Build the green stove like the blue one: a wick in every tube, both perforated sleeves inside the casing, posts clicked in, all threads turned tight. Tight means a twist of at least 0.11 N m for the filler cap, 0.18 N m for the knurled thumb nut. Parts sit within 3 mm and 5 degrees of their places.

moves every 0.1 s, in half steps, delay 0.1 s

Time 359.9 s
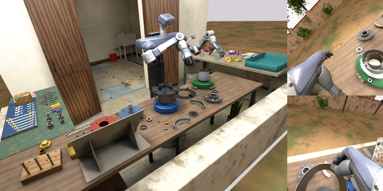C527 R595600576541591506496508400000t517541623i521551625m504550625r488545621l472548609e509577572 L677617670500600500452500588096t515525616i522381617m504380618r488380613l472384593e650618748

R570500581504486499500e586490511
R570506581504486499500i495464475m501485491r500497498e585494514
R570512579504486499500e584494520
R568520578504486499500e579500523
R566526578505484497500
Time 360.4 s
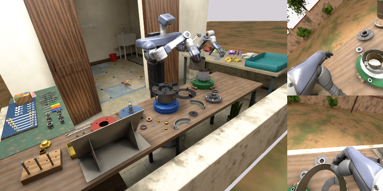C527 R615603598540591514509511401000t517541623i521551625m505550625r487545621l472548609e533574576 L677617670500600500452500588096t515525616i522381617m504380618r488380613l472384593e650618748

R565532575505486497500
R565536573504486499500e570516531
R565538573504486499500e569514537
R563538575504486499500e568520541
R563538575504486499500e565520544
